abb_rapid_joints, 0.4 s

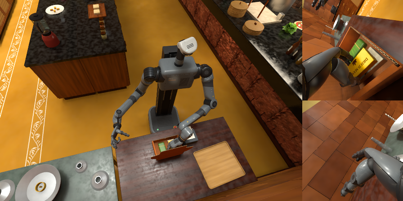R joints -14 13 40 111 101 -37 20, 504 -490 270, 77 62 15, 62 -78 7, 96, tips 17 -13 122, 29 106 123, 6 107 125, -13 40 67. L joints 36 21 -57 90 39 -50 -28, 560 -78 54, 34 4 -94, -11 99 0, 50, tips 16 -13 124, 27 -79 125, 6 -79 125, -14 -42 56. Torso joints 728. Base. Camera 882 -341 1419, -52 9 -85, 13 99 2
T_ROB_R: MoveAbsJ [-13.6,13.1,39.8,110.8,100.6,-37.3,20.2], vmax, fine, tool0;
T_ROB_R: g_MoveTo 96.0;
T_ROB_R: Set_thumb [16.8,-13.0,121.8];
T_ROB_R: Set_index [29.1,106.0,123.5];
T_ROB_R: Set_middle [5.6,107.0,124.6];
T_ROB_R: Set_ring [-13.1,40.4,67.1];
T_ROB_L: MoveAbsJ [35.7,20.9,-57.0,90.0,38.6,-49.5,-28.0], vmax, fine, tool0;
T_ROB_L: g_MoveTo 50.0;
T_ROB_L: Set_thumb [16.2,-12.9,123.7];
T_ROB_L: Set_index [26.5,-79.4,124.6];
T_ROB_L: Set_middle [5.6,-79.4,124.8];
T_ROB_L: Set_ring [-13.5,-42.3,56.3];
Set_torso [728.0];
Set_base [0.0,0.0,0.0];

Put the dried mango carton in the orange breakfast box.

T_ROB_R: MoveAbsJ [-13.7,13.0,39.9,110.8,100.7,-37.4,20.1], vmax, fine, tool0;
T_ROB_R: Set_thumb [16.8,-12.7,121.9];
T_ROB_R: Set_ring [-12.9,40.4,67.0];
T_ROB_L: MoveAbsJ [35.6,20.8,-57.1,89.7,38.4,-49.2,-28.1], vmax, fine, tool0;
T_ROB_L: g_MoveTo 35.1;
T_ROB_L: Set_thumb [19.2,-33.9,120.7];
T_ROB_L: Set_index [25.6,-69.1,123.4];
T_ROB_L: Set_middle [5.6,-68.1,122.5];
T_ROB_L: Set_ring [-13.5,-43.3,56.2];
